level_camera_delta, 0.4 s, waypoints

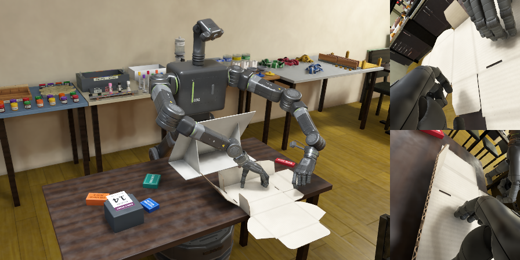R 287 868 1390, 3 100 -6, 98 -2 18, 85, tips 8 -4 124, 19 95 126, 4 98 125, -12 100 122, -28 98 106. L 489 857 1346, 3 98 -19, 67 12 73, 27, tips 16 -18 106, 16 -76 108, 7 -44 74, -10 -40 66, -22 -39 60. Base. Camera 885, 1 40 92, 100 -3 0

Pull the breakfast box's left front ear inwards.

R474492458500484502509t507496500i502507499m500504500r500503500l500504498 L501501499501500500501t500500500i499500500m500500501r500499501l500500500 B500500500
